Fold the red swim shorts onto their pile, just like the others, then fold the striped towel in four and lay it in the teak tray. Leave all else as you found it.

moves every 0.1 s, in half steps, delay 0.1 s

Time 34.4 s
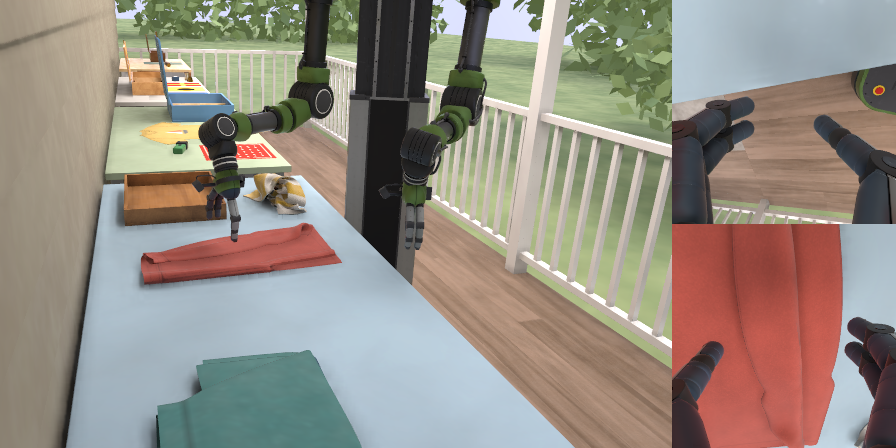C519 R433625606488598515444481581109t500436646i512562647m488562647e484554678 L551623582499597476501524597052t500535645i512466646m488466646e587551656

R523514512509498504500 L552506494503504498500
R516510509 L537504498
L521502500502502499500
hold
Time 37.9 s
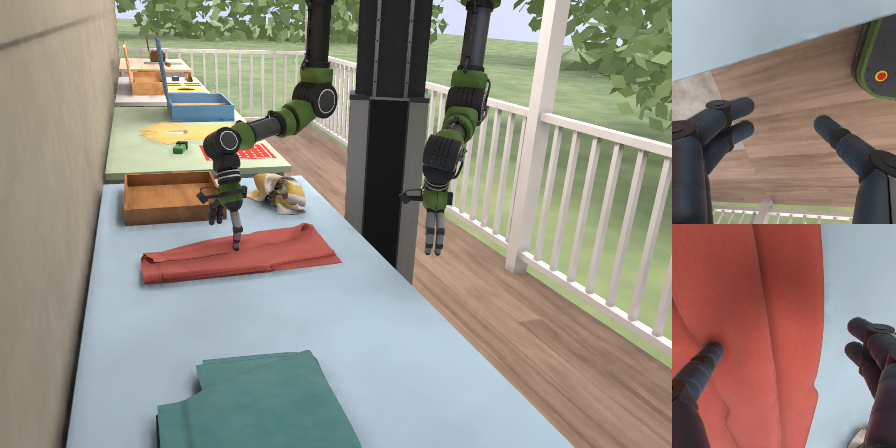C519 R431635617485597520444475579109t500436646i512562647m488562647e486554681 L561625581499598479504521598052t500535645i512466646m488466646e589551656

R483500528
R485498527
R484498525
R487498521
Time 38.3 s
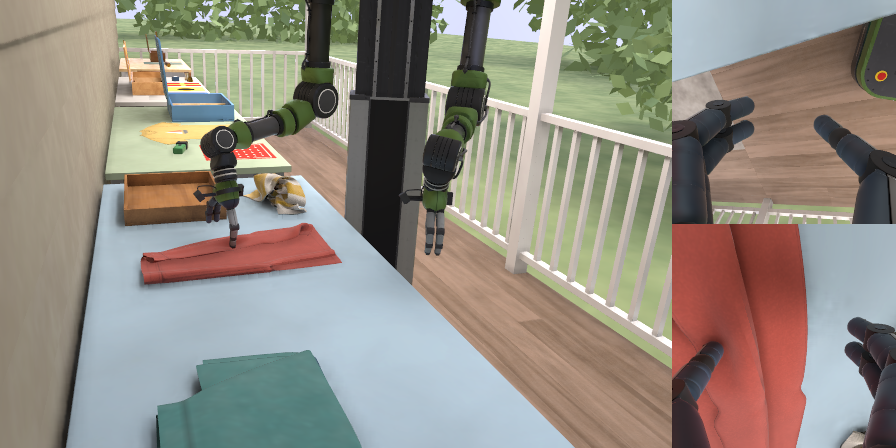C519 R428635622485597520444475579109t500436646i512562647m488562647e487554682 L561625581499598479504521598052t500535645i512466646m488466646e589551656

R489498517
R492498514
hold
hold
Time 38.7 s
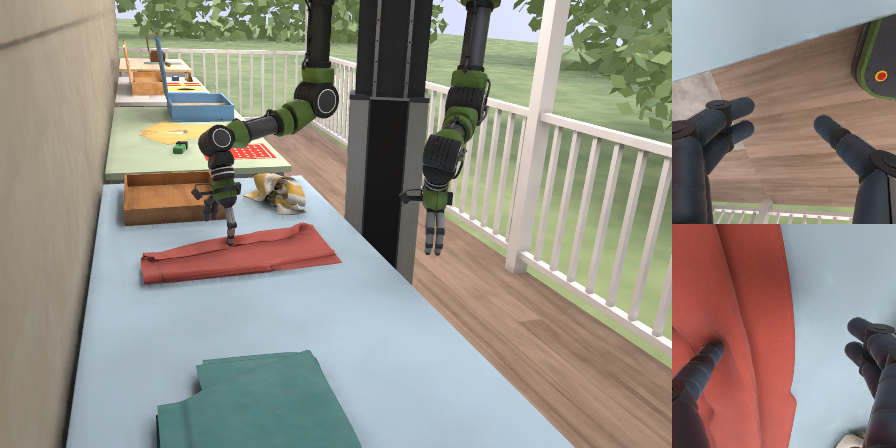C519 R426635624485597520444475579109t500436646i512562647m488562647e487554682 L561625581499598479504521598052t500535645i512466646m488466646e589551656

R500500504
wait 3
R499498503
R497498506
R494498510
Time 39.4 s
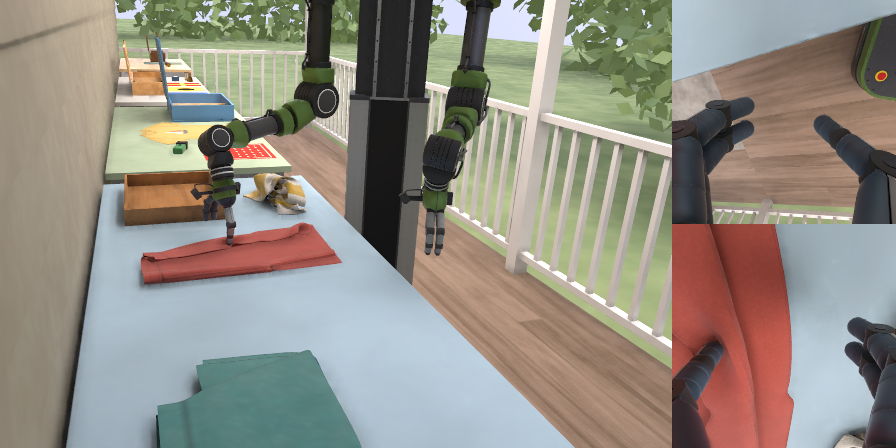C519 R426635625485597521444474579109t500436646i512562647m488562647e487554682 L561625581499598479504521598052t500535645i512466646m488466646e589551656

R492498514
R489498517
R487498521503500501500
R484498525
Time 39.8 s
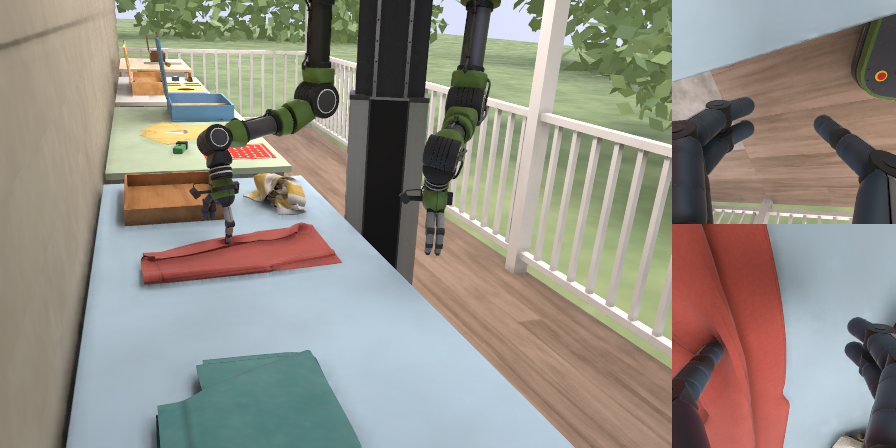C519 R424635627485597521444475579109t500436646i512562647m488562647e487554682 L561625581499598479504521598052t500535645i512466646m488466646e589551656

R481498527
R482498529
R482496529
R486488524
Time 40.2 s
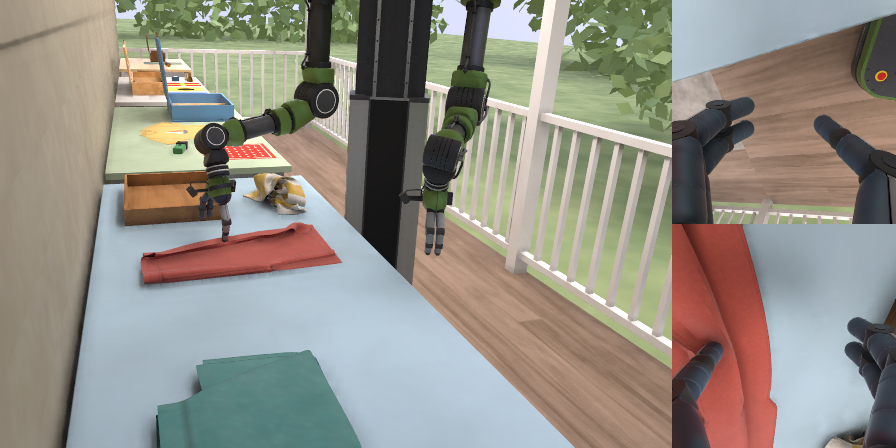C519 R421634630485596522444474578109t500436646i512562647m488562647e487554682 L561625581499598479504521598052t500535645i512466646m488466646e589551656

R489480517
R496472509
R499468503
R503466501
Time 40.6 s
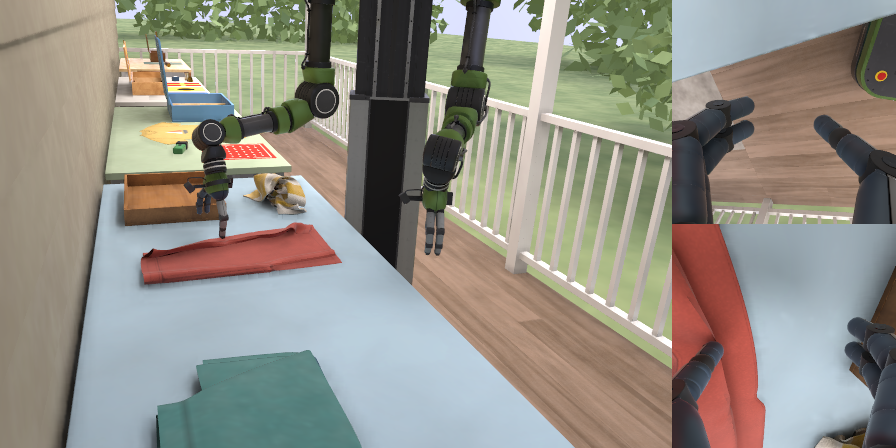C519 R419632633485596522444474578109t500436646i512562647m488562647e487554682 L561625581499598479504521598052t500535645i512466646m488466646e589551656

R503466498
R505468497
R506470494
R508472493
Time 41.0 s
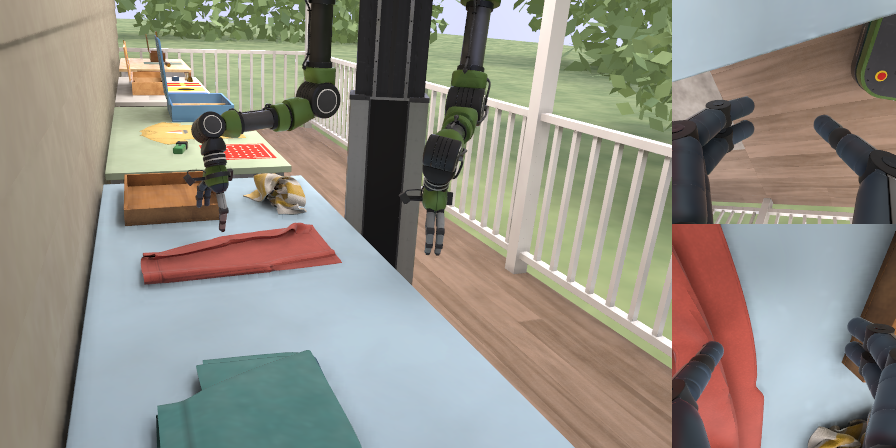C519 R419627633485596522444473578109t500436646i512562647m488562647e488554683 L561625581499598479504521598052t500535645i512466646m488466646e589551656

R508476493
R504482495
R503488498
hold
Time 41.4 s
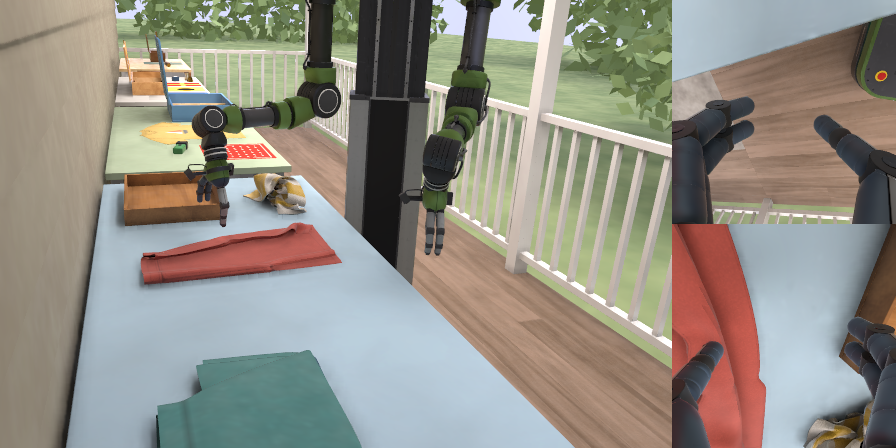C519 R420623632485596522444473578109t500436646i512562647m488562647e489554683 L561625581499598479504521598052t500535645i512466646m488466646e589551656

hold
hold
R504498500
R508498498
R514498497
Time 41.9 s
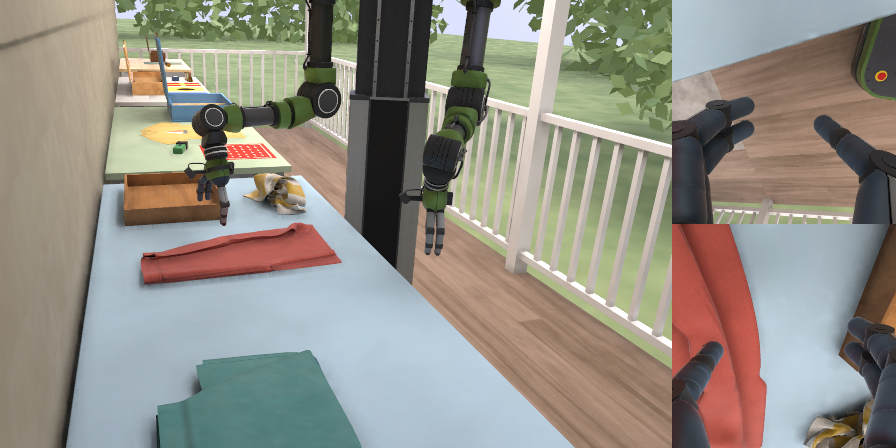C519 R421623631485596522444473578109t500436646i512562647m488562647e489554683 L561625581499598479504521598052t500535645i512466646m488466646e589551656

R519498494
R527500492
R534500488
R541502487
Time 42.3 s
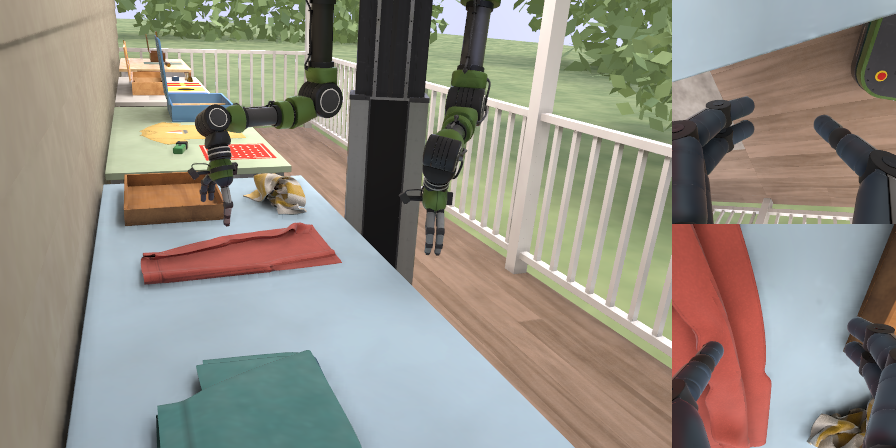C519 R424623630485596522444473578109t500436646i512562647m488562647e490554684 L561625581499598479504521598052t500535645i512466646m488466646e589551656

R542504486
R545506486497500499500
R544506485
R545508486
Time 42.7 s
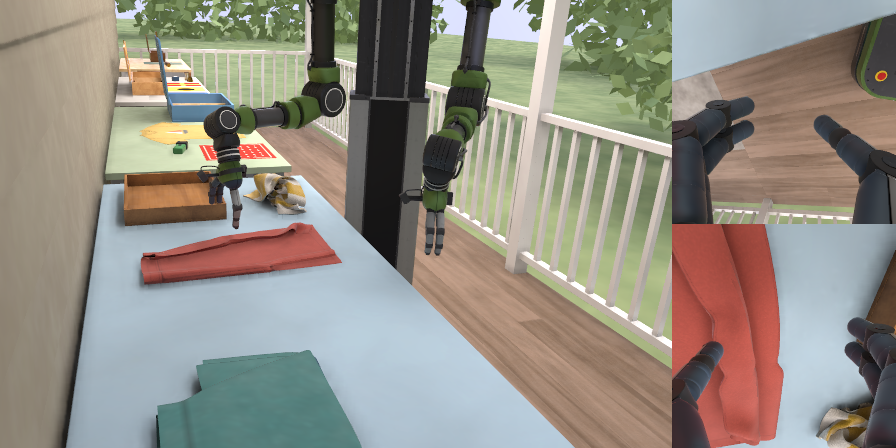C519 R430623628485596522444474578109t500436646i512562647m488562647e492554687 L561625581499598479504521598052t500535645i512466646m488466646e589551656

R544510489
R544514492
R541518496
R537526498
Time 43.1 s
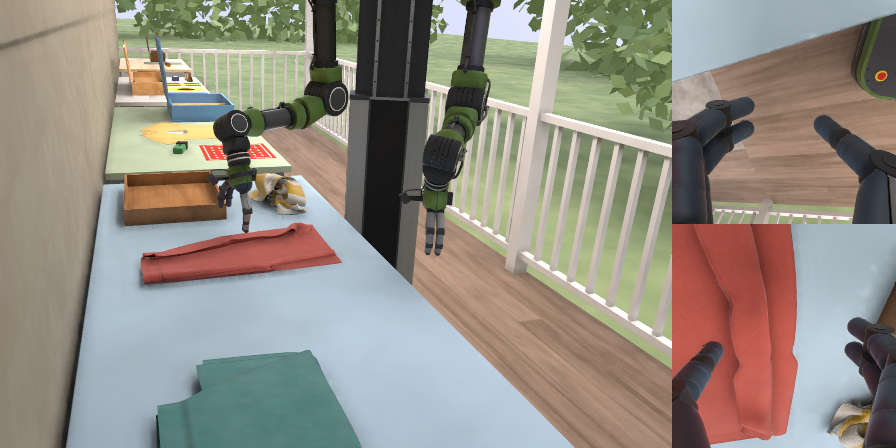C519 R438626625485597521444474578109t500436646i512562647m488562647e494553690 L562625581499598479504521598052t500535645i512466646m488466646e589551656

R534530499
R530534500
R524536503
R514532513
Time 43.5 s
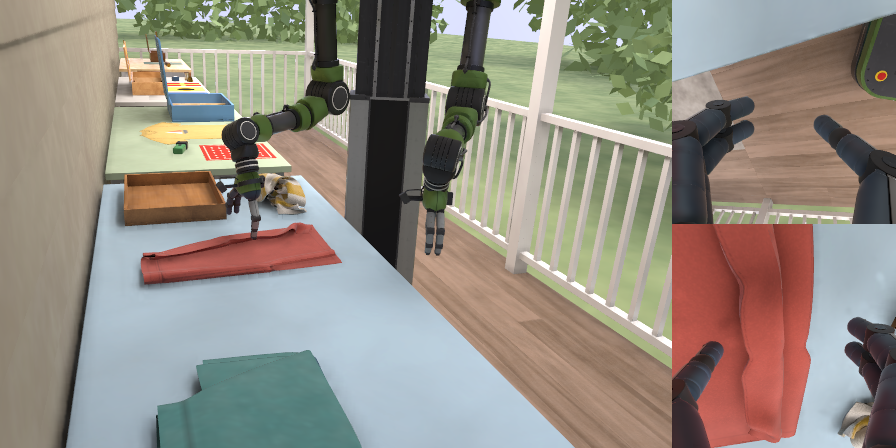C519 R442630625485597521444474578109t500436646i512562647m488562647e495553692 L562625581499598479504521598052t500535645i512466646m488466646e589551656

R501524522
R491514533
R485506538
R479500541
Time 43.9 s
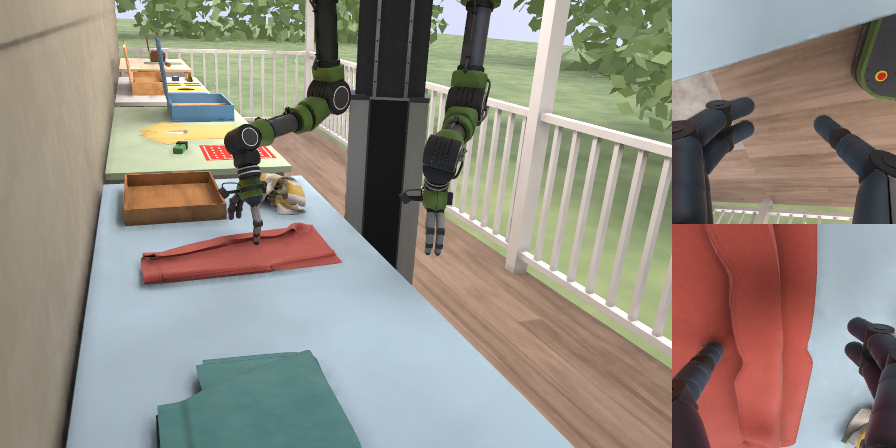C519 R442634629485597521444474579109t500436646i512562647m488562647e497553693 L562625581499598479504521598052t500535645i512466646m488466646e589551656

R478496542
R477494540
R478492542
R479488541
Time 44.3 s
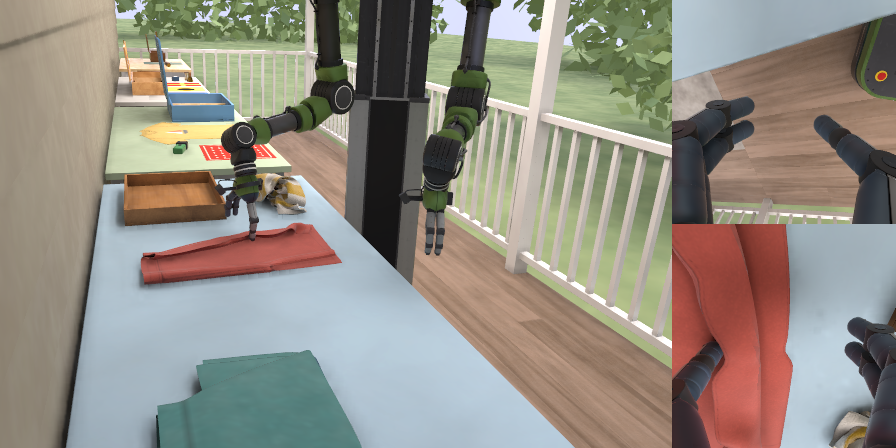C519 R438634635485597521444475579109t500436646i512562647m488562647e499552693 L562625581499598479504521598052t500535645i512466646m488466646e589551656

R479484541
R478484539
R478486539
R478492539
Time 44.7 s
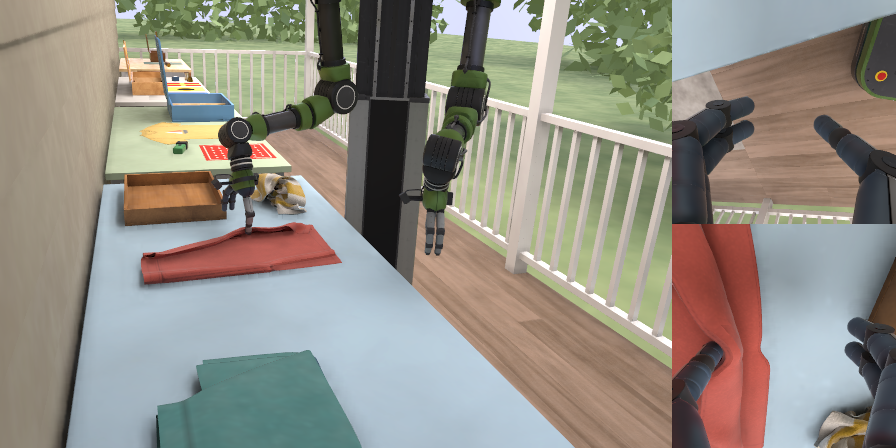C519 R435632641485597521444475579109t500436646i512562647m488562647e502552692 L562625581499598479504521598052t500535645i512466646m488466646e589551656

R477496540
R478500542
R478502542
R478500542
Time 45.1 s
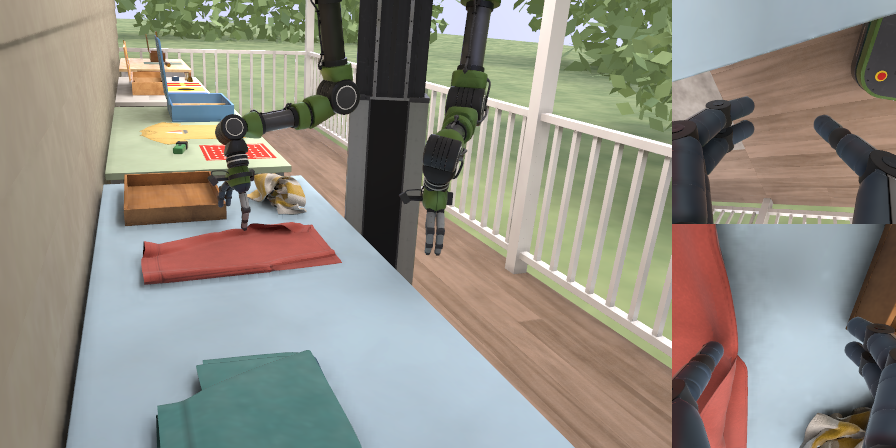C519 R432631647485597521444475579109t500436646i512562647m488562647e503552691 L562625581499598479504521598052t500535645i512466646m488466646e589551656

R478500542
R478498542
R478496542
R478492542
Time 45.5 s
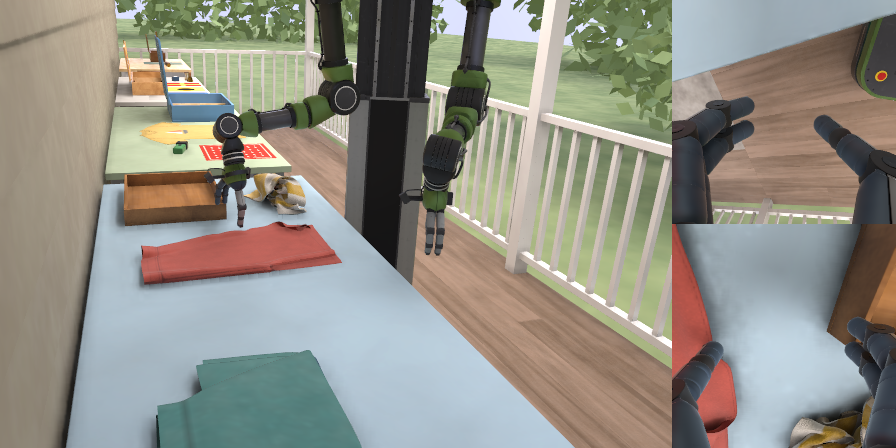C519 R428631653485597520444475579109t500436646i512562647m488562647e503552689 L562625581499598479504521598052t500535645i512466646m488466646e589551656

R478486539
R483478535
R486472528
R491470521
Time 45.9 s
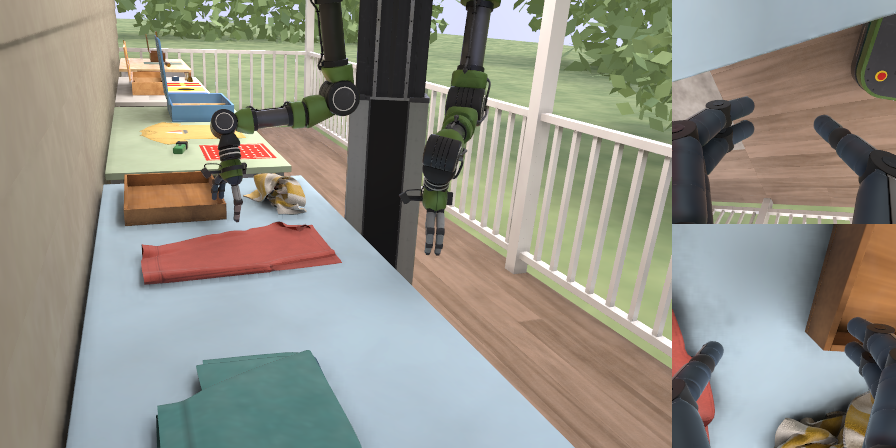C519 R425629659485597520444475579109t500436646i512562647m488562647e503552687 L561625581499598479504521598052t500535645i512466646m488466646e589551656

R493472513
R498478508
R498482505
hold
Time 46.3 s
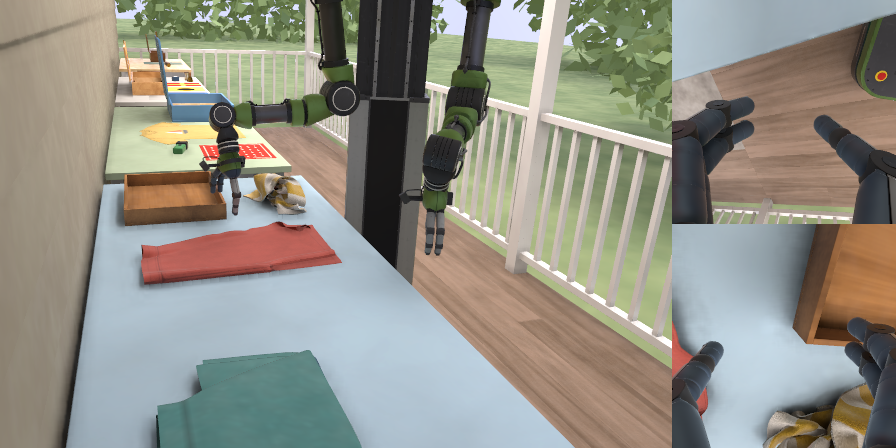C519 R423625661485597521444474579109t500436646i512562647m488562647e504552686 L562625581499598479504521598052t500535645i512466646m488466646e589551656

hold
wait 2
R500498500500498500500t500508500i500492500m500492500
R501498497500496500500t500512500i500489500m500488500
R501498493500492500500t500512500i500489500m500488500
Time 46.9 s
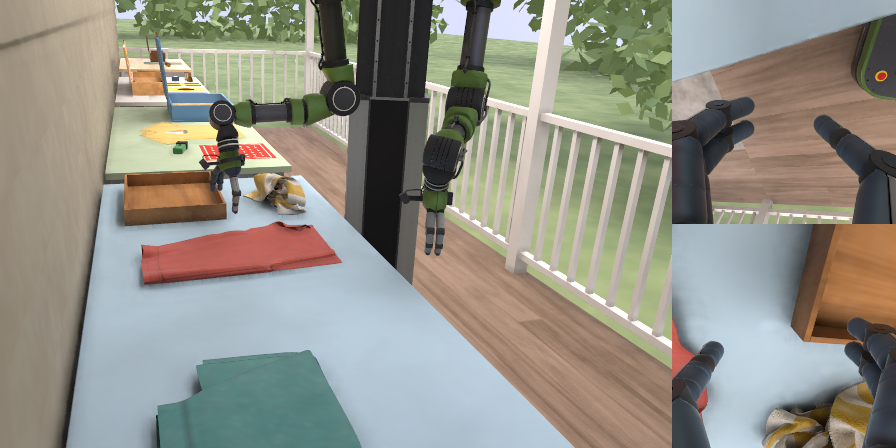C519 R423624661485597521444474578106t500438646i512561647m488561647e504552686 L561625581499598479504521598052t500535645i512466646m488466646e589551656

R502498487500490500500t500512500i500489500m500488500
R504498482501486502500t500512500i500488500m500488500
R504498477499484503500t500512500i500488500m500488500
R505496472499480503500t500511500i500488500m500489500
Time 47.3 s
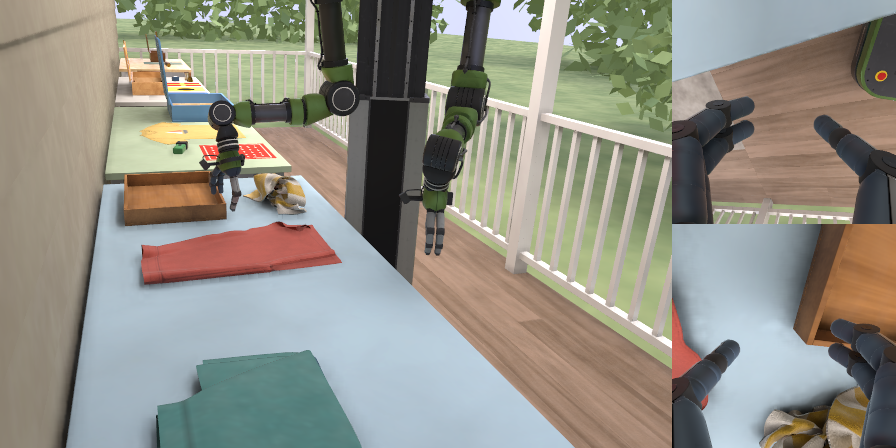C519 R423624659483596520439474575071t500455646i512544647m488543647e503552687 L561625581499598479504521598052t500535645i512466646m488466646e589551656

R506496469499478503500t500505500i500497500m500496500
R506494462499474503500t500516497i500488498m500487498
R509494458499472503500t500504499i500497499m500497499
R511494453499468503500t500515497i500487498m500488498
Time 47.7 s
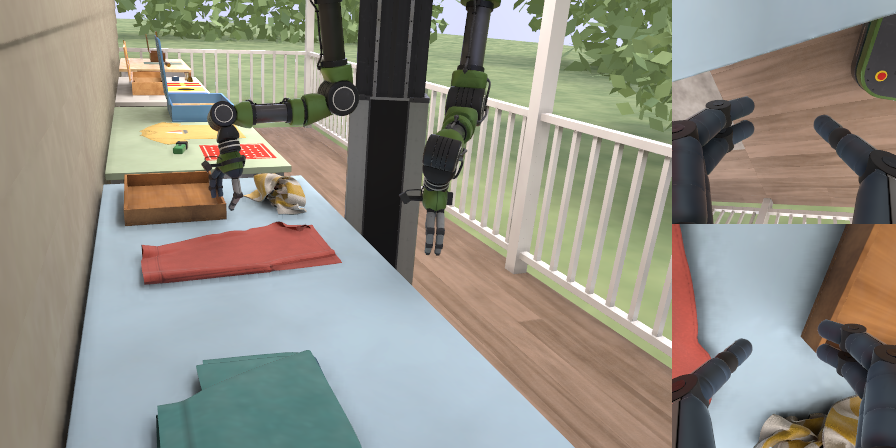C519 R424624653479596518431473567047t500469645i512534646m488532646e502552688 L562625581499598479504521598052t500535645i512466646m488466646e589551656

R515494448500464504500t500494501i500502501m500503501
R519494444500460504500m500504501
R522494440500458504500
R526492435499456503500
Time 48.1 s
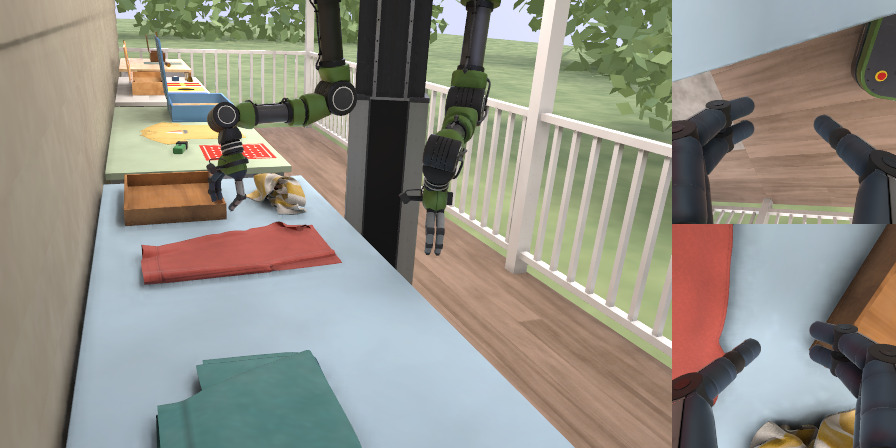C519 R426623645474596514420471552049t500466645i512533647m488532646e500553690 L561625581499598479504521598052t500535645i512466646m488466646e589551656

R528492434499454503500
R532492434499454503500
R536494437497454504500
R540494437497454504500
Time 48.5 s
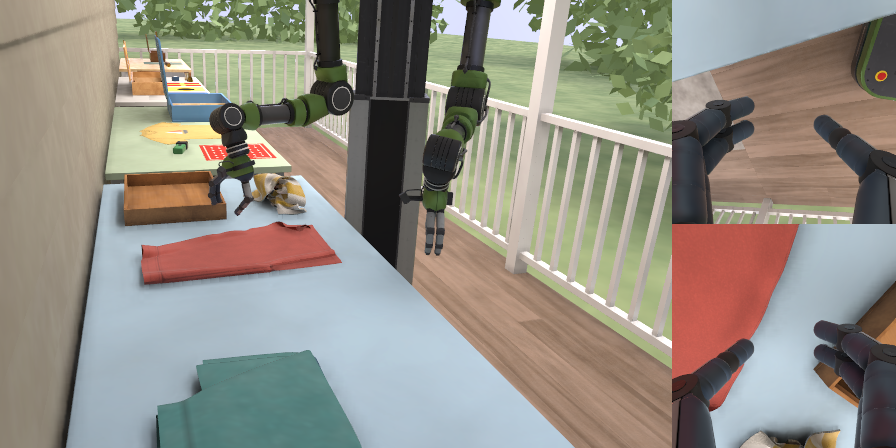C519 R430622636470595508411469533052t500464645i512534647m488534646e498553691 L562625581499598479504521598052t500535645i512466646m488466646e589551656

R544492439497454504500
R547492440499454503500
R548492442499456503500
R552492441499456503500
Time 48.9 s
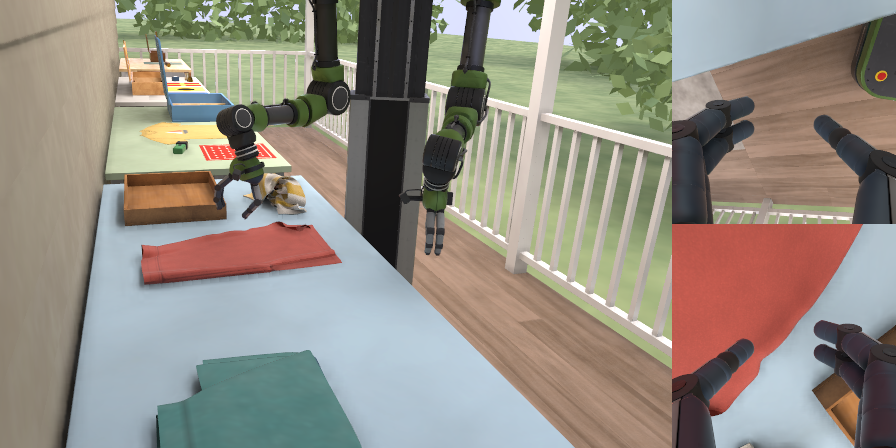C519 R436621625467594499406467510053t500464645i512534647m488534646e495553691 L562625581499598479504521598052t500535645i512466646m488466646e589551656

R555492442497456502500
R559492445498454501500
R560494448498454501500
R565494452498454501500
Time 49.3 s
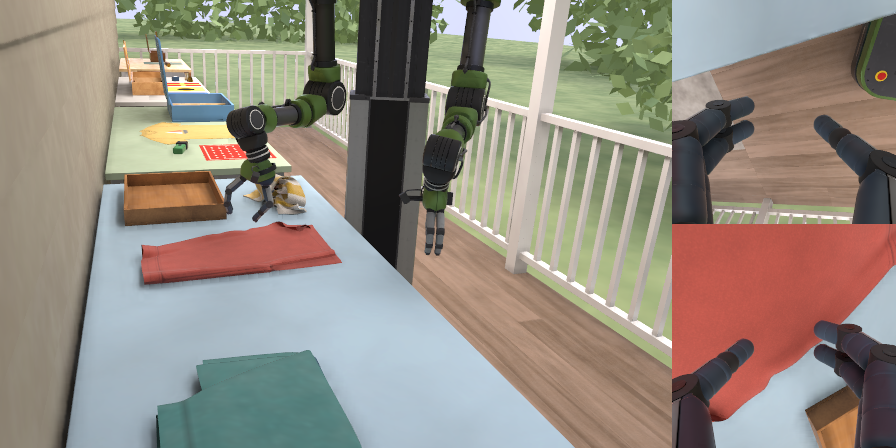C519 R445620614467594490407466485053t500464645i512534647m488534646e492553691 L561625581499598479504521598052t500535645i512466646m488466646e589551656

R568494453498454501500
R570494457498454501500
R573496459498454501500
R576498465499454503500
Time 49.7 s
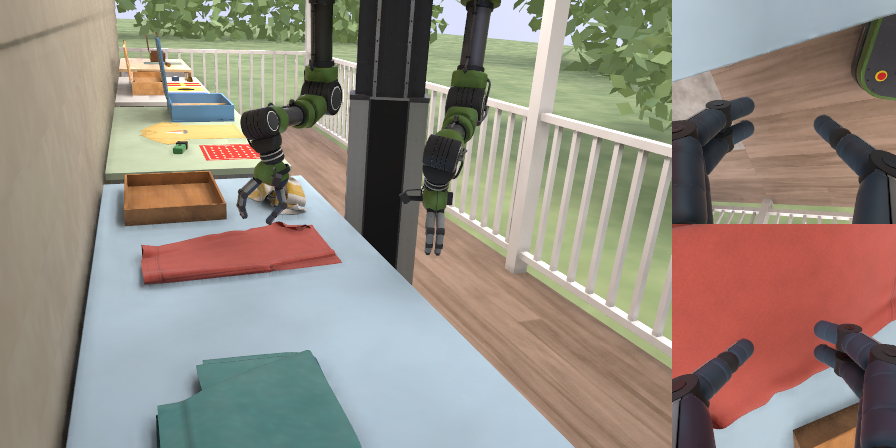C519 R455619608469594482413465465053t500464645i512534647m488534646e490553691 L562625581499598479504521598052t500535645i512466646m488466646e589551656

R578498468501454502500
R580500472501454502500
R582500475502454499500
R583502481502454499500
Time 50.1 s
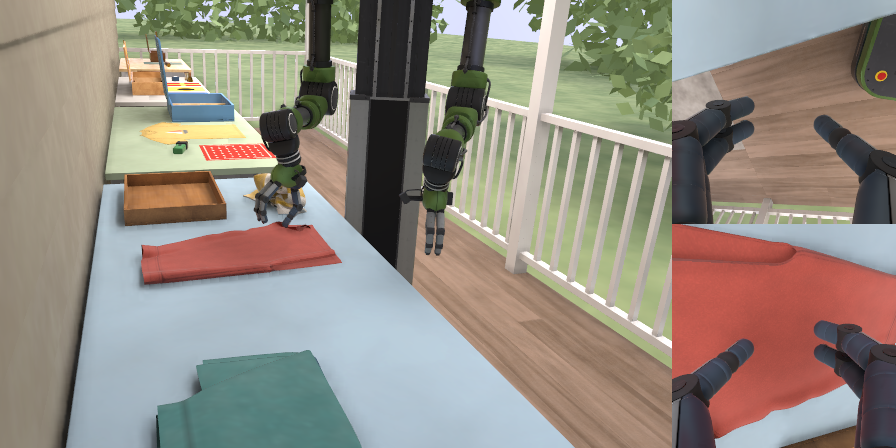C519 R468619601474593475427464442053t500464645i512534647m488534646e488554689 L562625581499598479504521598052t500535645i512466646m488466646e589551656

R585502485502454499500
R585504489502454499500
R587504493502456499500
R588504497503456501500
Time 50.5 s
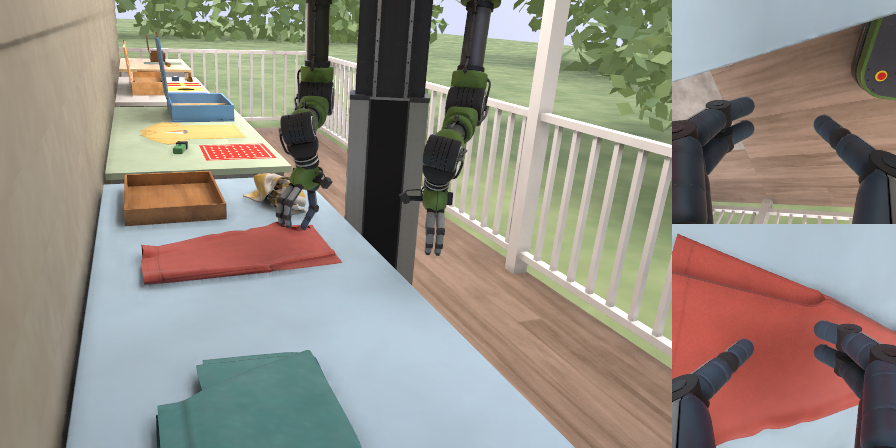C519 R482620598481594470444465425053t500464645i512534647m488534646e486554688 L562625581499598479504521598052t500535645i512466646m488466646e589551656

R585504501503456501500
R581506506503456501500
R578506509504458500500
R573506512504462500500
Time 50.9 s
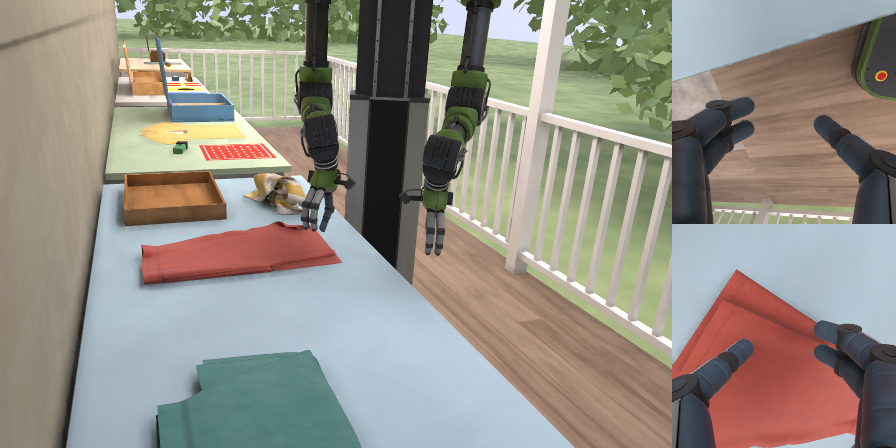C519 R495621598488594468463466414053t500464645i512534647m488534646e486554686 L562625581499598479504521598052t500535645i512466646m488466646e589551656

R567506513504466500500
R560506513502470499500
R552504512502472499500
R546504513502476499500
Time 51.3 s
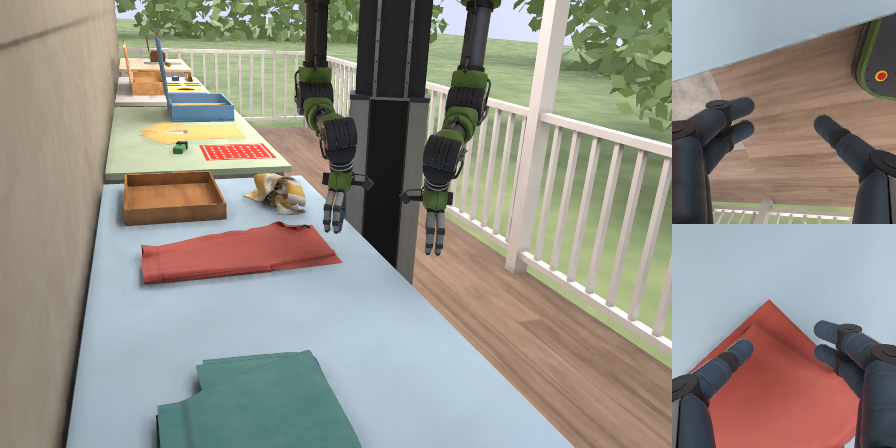C519 R505622600493595468478467408053t500464645i512534647m488534646e485554685 L562625581499598479504521598052t500535645i512466646m488466646e589551656

R539502513503478501500
R532502512503482501500
R526502511503484501500
R521502509502488499500
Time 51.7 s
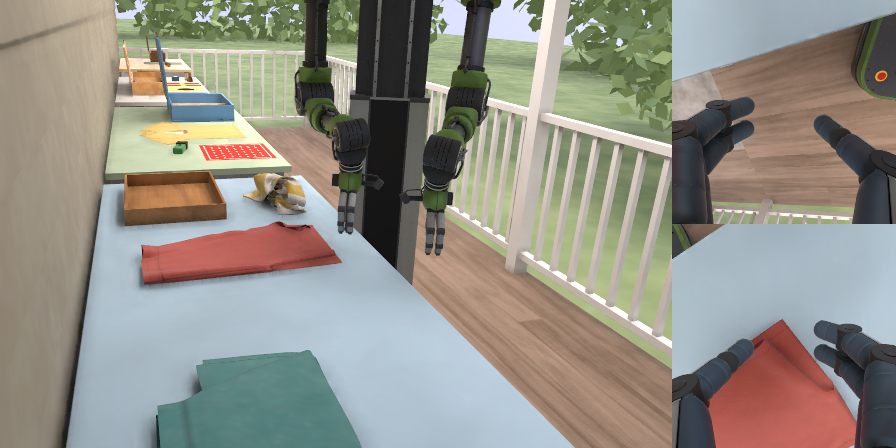C519 R511622601497595469490468406053t500464645i512534647m488534646e485554684 L562625581499598479504521598052t500535645i512466646m488466646e589551656

R516502507
R510500506500496500500
hold
hold
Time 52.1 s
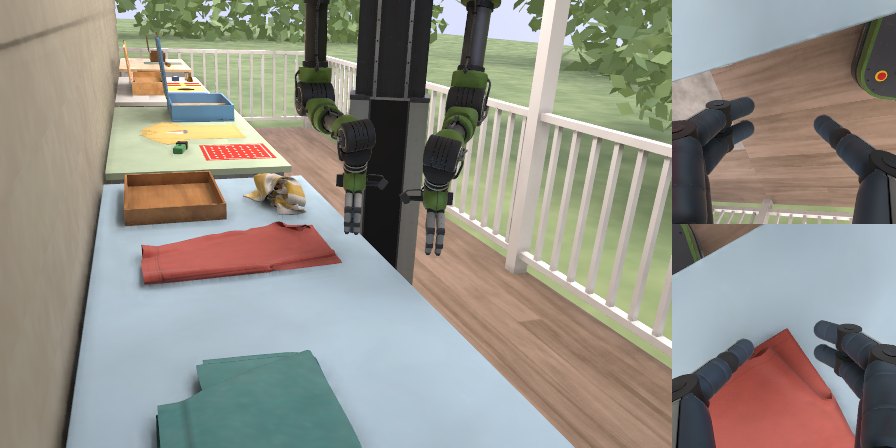C519 R514623602499595469495469405053t500464645i512534647m488534646e486554684 L562625581499598479504521598052t500535645i512466646m488466646e589551656

hold
hold
B501501496
B502504488
B504507478
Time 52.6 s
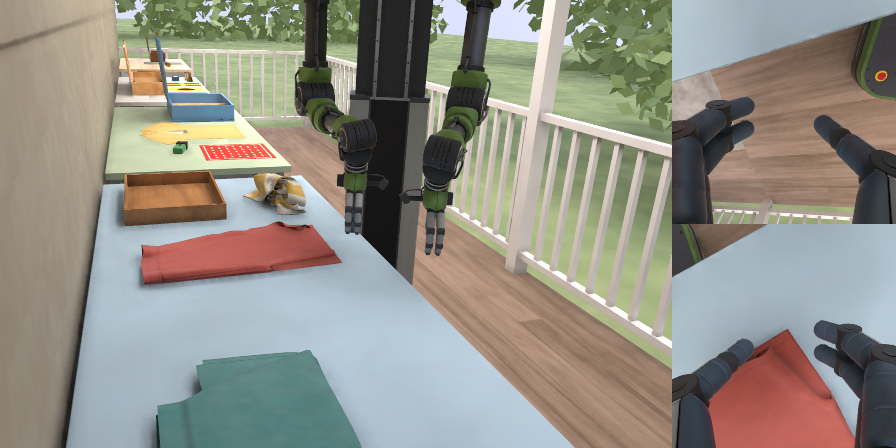C519 R514623603498595469495469405053t500464645i512534647m488534646e486554684 L561625581499598479505521598052t500535645i512466646m488466646e589551655

B506509470
B508511462
B510514454
B512516445
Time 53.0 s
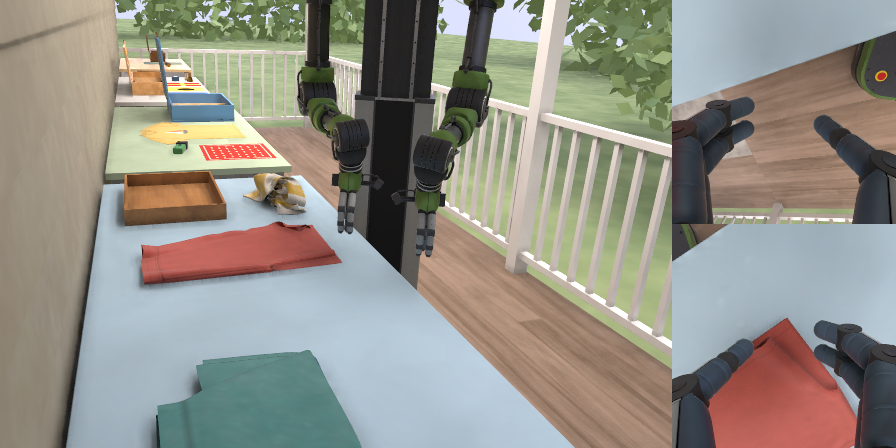C519 R510623603496595469488469406053t500464645i512534647m488534646e488554686 L555625577497598479513521597052t500535645i512466646m488466646e589551649

B513518439
B514519433
B515521428
L501498501 B517522422
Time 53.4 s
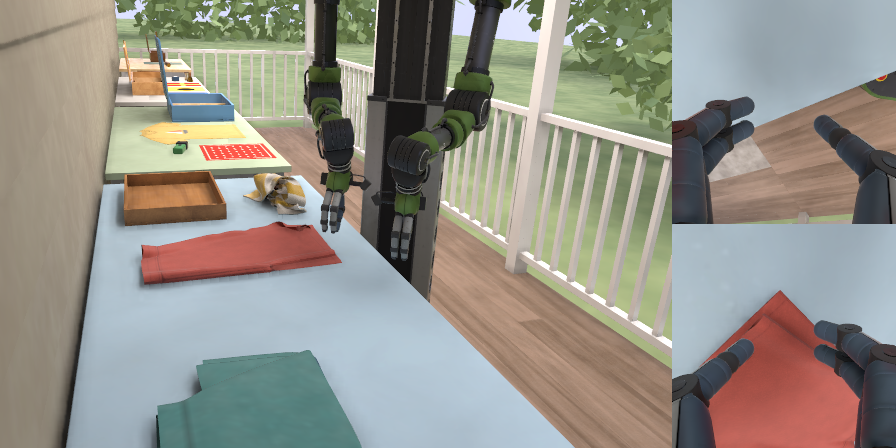C519 R501623604491595470472469409053t500464645i512534647m488534646e493554690 L541625571494598480529521593052t500535645i512466646m488466646e586551636

B518523419
B518523416
B518524415
B519525413
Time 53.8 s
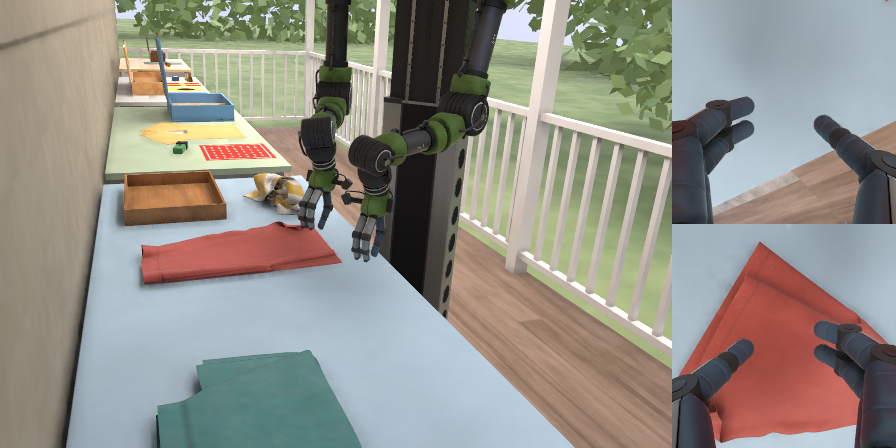C519 R489623608484595473452469418053t500464645i512534647m488534646e501554693 L520625567489598482550521584052t500535645i512466646m488466646e579551620

B519525413
B519524414
B518524417
B518523420
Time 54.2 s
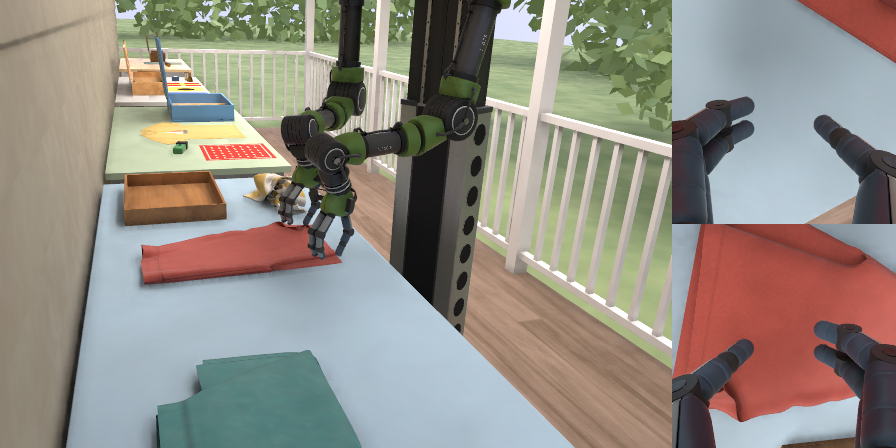C519 R477623615478595478433469433053t500464645i512534647m488534646e510554695 L497625567485598485569521569052t500535645i512466646m488466646e568551605

B516522423
B515520428
B514519433
B513518439
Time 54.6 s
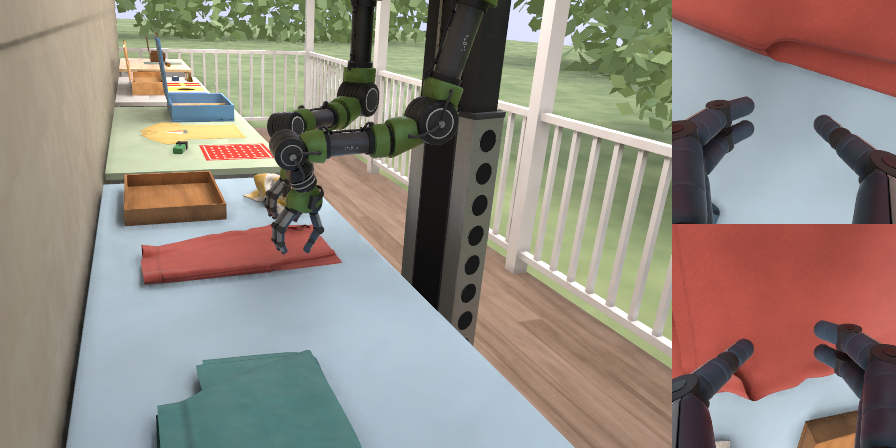C519 R469623624474595484420469449053t500464645i512534647m488534646e519554695 L478625573482598489583521552052t500535645i512466646m488466646e555551594

B511516446
B510513454
B508511463
B506509471
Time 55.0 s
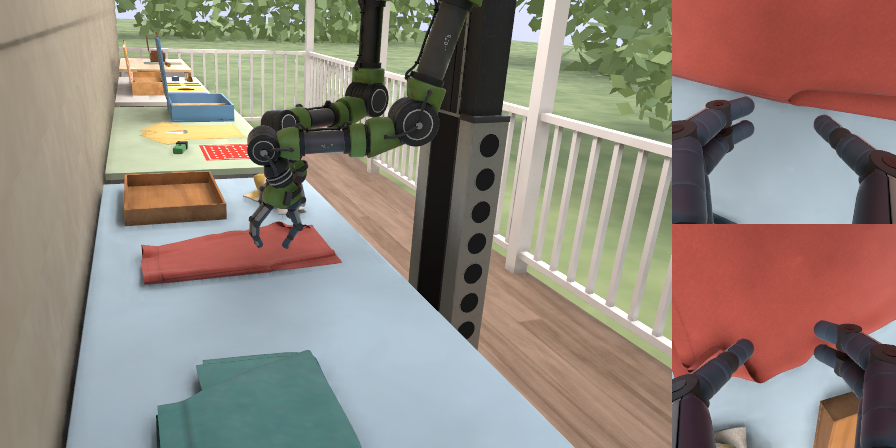C519 R464623632471595488412469464053t500464645i512534647m488534646e526554693 L464625580480598492590521537052t500535645i512466646m488466646e542551587

B504506479
B502503488
hold
hold
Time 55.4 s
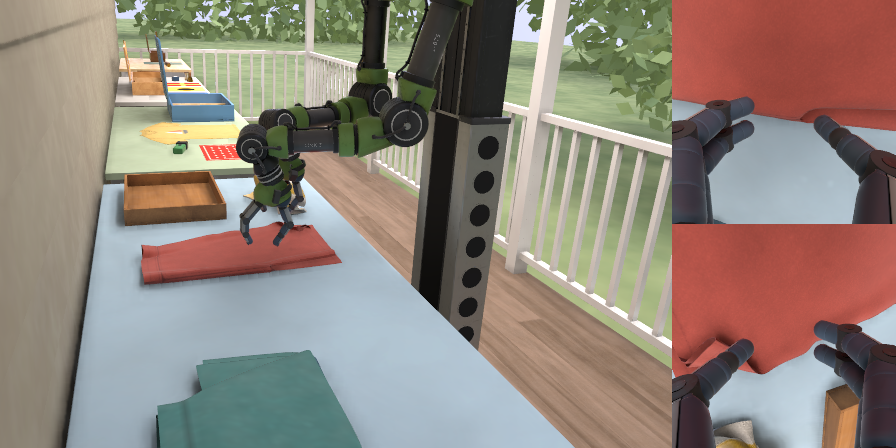C519 R463623635471595490410469469053t500464645i512534647m488534646e527554693 L460625583480598493592521532052t500535645i512466646m488466646e540551586

hold
hold
hold
R504502500
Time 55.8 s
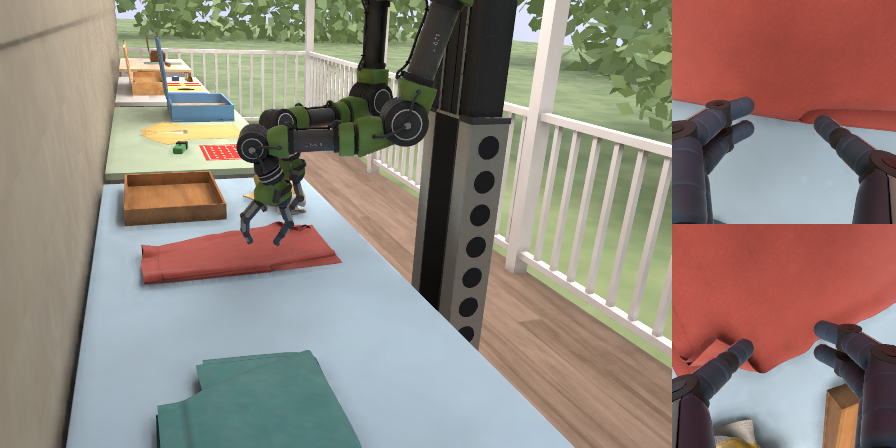C519 R463623635471595490410469469053t500464645i512534647m488534646e527554692 L460625583480598493592521532052t500535645i512466646m488466646e540551586

R508504499
R514510498
R518514498
R524522495
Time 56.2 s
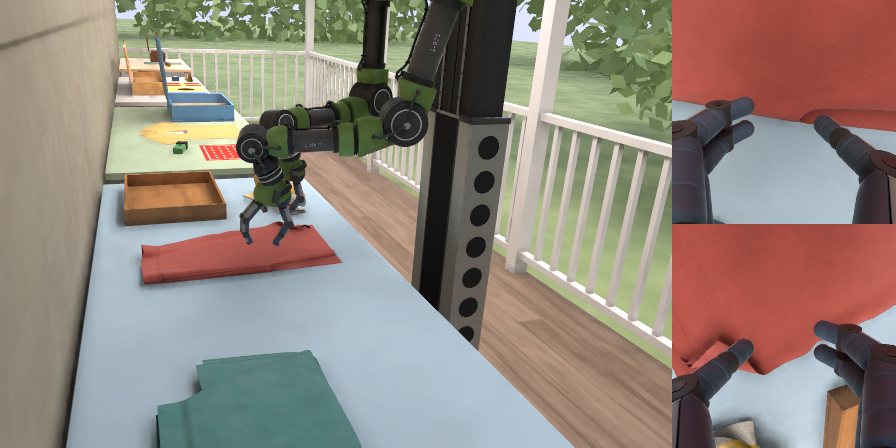C519 R464624635471595490410469469053t500464645i512534647m488534646e528554693 L460625583480598493592521533052t500535645i512466646m488466646e540551586

R528526495500502500500
R528532495
R528534495
R524538497
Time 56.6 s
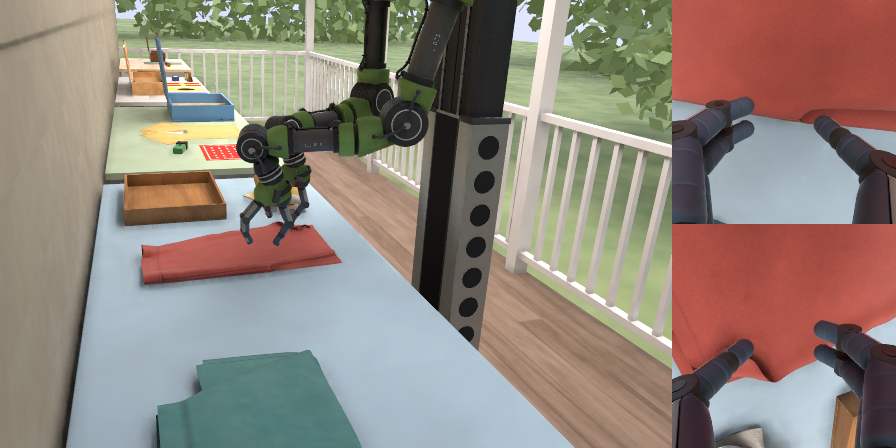C519 R467628634471595490410469469053t500464645i512534647m488534646e528554694 L460625583480598493592521532052t500535645i512466646m488466646e540551586

R518538500
R513536506
R510532515
R505522526
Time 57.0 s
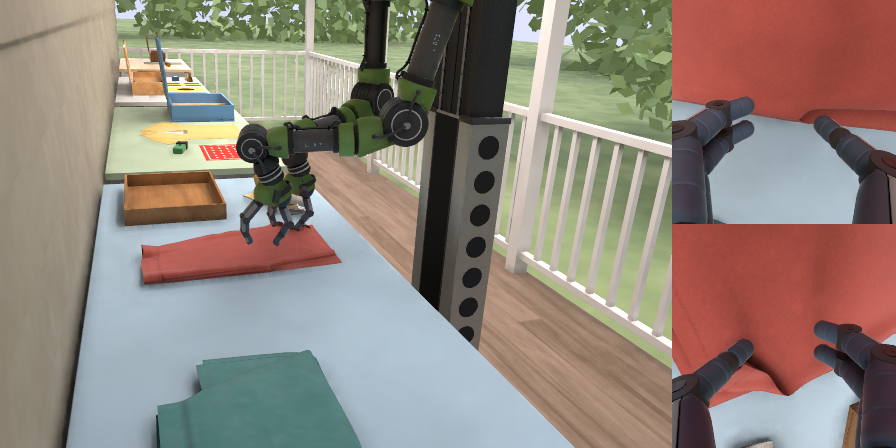C519 R470633634471595490410469469053t500464645i512534647m488534646e529554694 L460625583480598493592521532052t500535645i512466646m488466646e540551586

R500512536
R497504543
R495498545500502500500
R495494545
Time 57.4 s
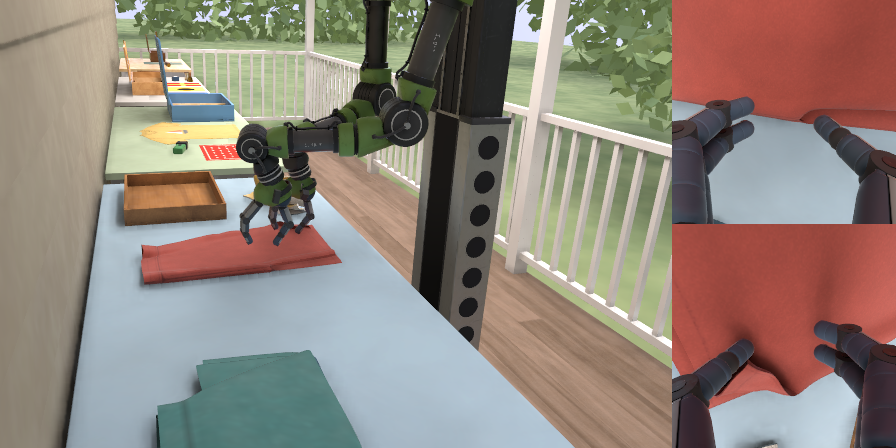C519 R470636638471595490410469469053t500464645i512534647m488534646e531554696 L460625583480598493592521532052t500535645i512466646m488466646e540551586

R497490545
R497490545
R495490545
R495492545
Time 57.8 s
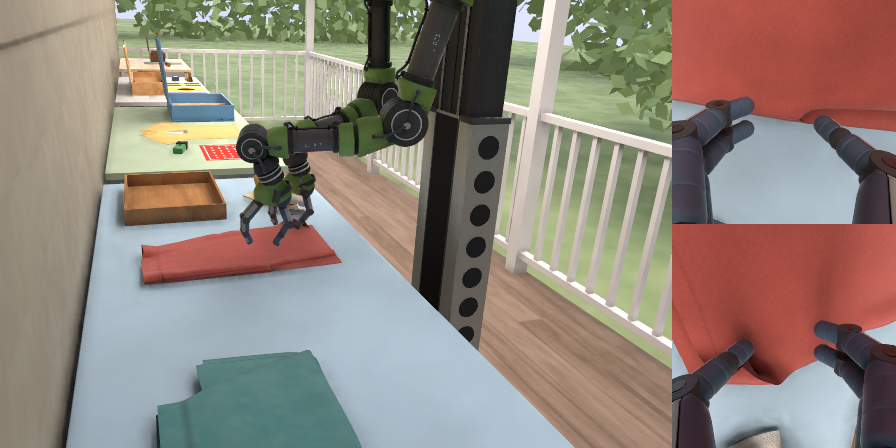C519 R469635646471595490410469470053t500464645i512534647m488534646e535553698 L460625583480598493592521532052t500535645i512466646m488466646e540551586

R495494545
R495496545
R495494545
R493488541
